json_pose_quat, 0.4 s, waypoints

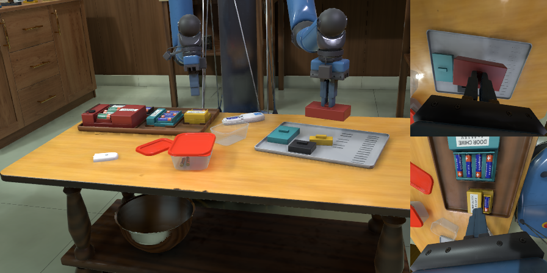R 409 -145 105, 21 4 -98, -98 0 -21, 0. L 624 262 119, 0 -1 -100, 50 87 -1, 11. Base. Camera 1873 29 505, -93 -10 -36, -8 99 -6
{"right": {"position": [0.409, -0.145, 0.105], "rotation": [0.087, -0.703, 0.703, -0.060], "gripper": 0.000}, "left": {"position": [0.624, 0.262, 0.119], "rotation": [0.001, -0.256, -0.967, 0.004], "gripper": 0.011}, "base": [0.000, 0.000, 0.000]}

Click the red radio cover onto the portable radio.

{"right": {"position": [0.409, -0.146, 0.105], "rotation": [0.088, -0.703, 0.703, -0.059]}, "left": {"position": [0.624, 0.261, 0.120], "rotation": [0.002, -0.257, -0.967, 0.003], "gripper": 0.000}, "base": [-0.006, -0.007, -0.171]}
